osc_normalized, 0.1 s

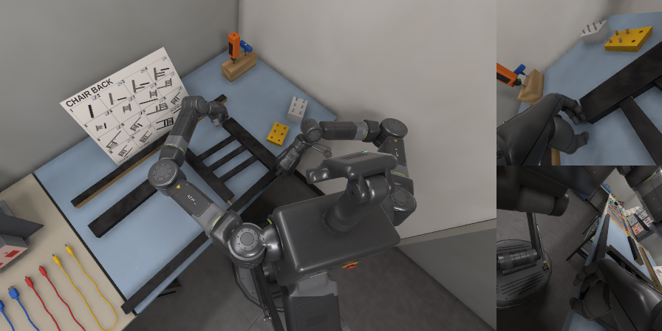R 322 -37 17, 0 0 -100, -52 86 0, 20, tips 15 29 125, 24 64 126, 1 64 126, -10 40 66, -21 39 59. L 634 182 20, 1 -1 -100, -52 85 -1, 19, tips 15 -29 124, 28 -62 125, 6 -64 125, -10 -40 66, -22 -39 60. Base. Camera -9 282 930, 39 -17 -90, -26 -96 7

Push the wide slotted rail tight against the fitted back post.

[-0.003, 0.000, 0.000, 0.000, 0.000, 0.000, 0.62, 0.000, 0.000, 0.000, 0.000, 0.000, 0.000, 0.000, 0.000, 0.000, 0.000, 0.000, 0.000, 0.000, 0.000, 0.000, 0.000, 0.000, 0.000, 0.000, 0.000, 0.000, 0.60, 0.000, 0.000, 0.000, 0.000, 0.000, 0.000, 0.000, 0.000, 0.000, 0.000, 0.000, 0.000, 0.000, 0.000, 0.000, 0.000, 0.000, 0.000]
